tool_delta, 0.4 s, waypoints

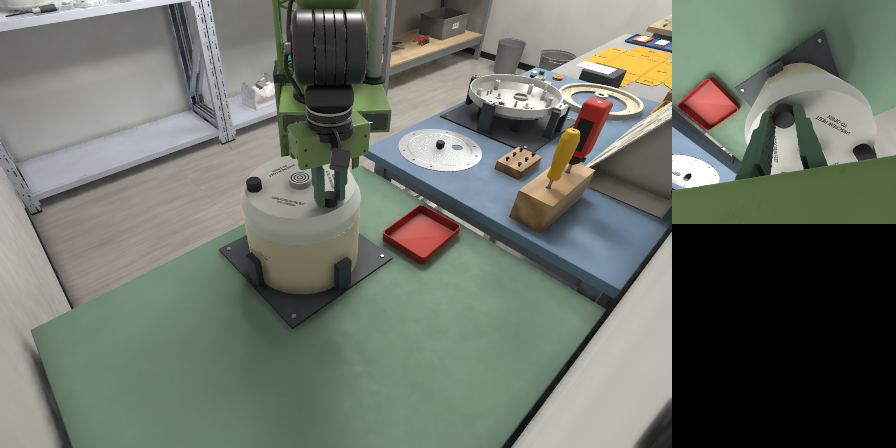R -9 403 522, 0 100 0, -90 0 -43, 25. Base. Camera 585, 0 66 75, 100 0 0

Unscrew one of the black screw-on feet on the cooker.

R500500500500500424490 B500500499
